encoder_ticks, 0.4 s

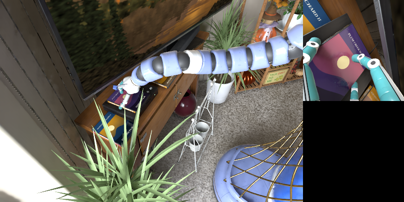R joints -70 12 24 16 10 -27 106, 818 254 82, 64 3 -77, 43 -85 32, 100, tips 0 -83 144, 3 2 147, -74 46 143. Torso joints 565. Camera 249 773 811, 41 -54 -73, -84 -54 -7
1248,2186,2318,2232,2157,1744,3256,100,0,-83,144,3,2,147,-74,46,143,565

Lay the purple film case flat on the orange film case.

1249,2186,2320,2237,2156,1738,3255,90,0,-54,150,-16,-9,131,-42,20,152,565
